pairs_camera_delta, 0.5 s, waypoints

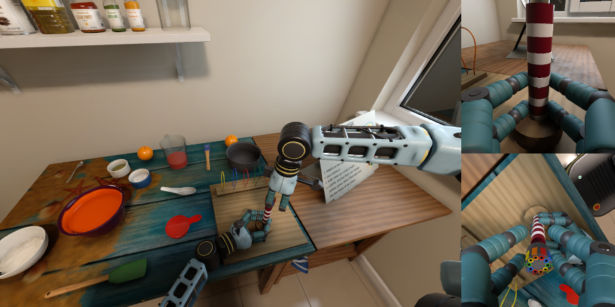R 140 142 519, 0 76 64, -41 59 -70, 20, tips 19 -18 131, 19 18 131, -19 21 132, -19 -21 132. L 119 234 604, 85 -32 41, 52 55 -65, 14, tips 18 16 130, 19 -14 130, -19 -15 130, -19 15 130. Base. Camera 1389, 0 -76 -64

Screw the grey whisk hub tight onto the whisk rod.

R: position x=-18 y=+7 z=-7 rotation rx=-0.4 ry=+54.4 rz=+45.6 thumb thumb_x=+0 thumb_y=+0 thumb_z=+0 index index_x=+0 index_y=+1 index_z=+0 middle middle_x=+0 middle_y=-12 middle_z=-4 ring ring_x=+0 ring_y=+12 ring_z=-4 | L: position x=+0 y=+2 z=+2 rotation rx=-0.1 ry=-0.2 rz=+0.1 grip=-13 thumb thumb_x=+0 thumb_y=-36 thumb_z=-23 index index_x=+0 index_y=+50 index_z=-55 middle middle_x=+0 middle_y=+50 middle_z=-55 ring ring_x=+0 ring_y=-51 ring_z=-55 | base forward=+0 left=+0 turn_left=+0.0
